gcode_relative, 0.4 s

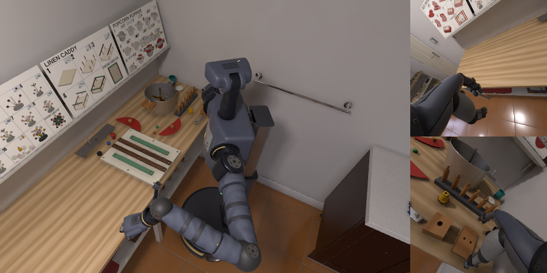R 22 -603 924, 0 0 -100, 85 -53 0, 96, tips 15 -9 124, 24 102 126, 7 103 126, -10 40 66, -21 39 59. L 430 399 1123, 0 0 -100, -100 0 0, 33, tips 14 -23 124, 23 -70 125, 6 -71 125, -10 -40 66, -22 -39 60. Base. Camera 274 784 2090, -12 -65 -75, -99 10 7

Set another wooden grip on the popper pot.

T1 G91 G1 X-1.1 Y-0.5 Z-7.4 A0.0 B0.0 C0.0 S95.8
T2 G91 G1 X0.0 Y0.0 Z0.0 A0.0 B0.0 C0.0 S32.6
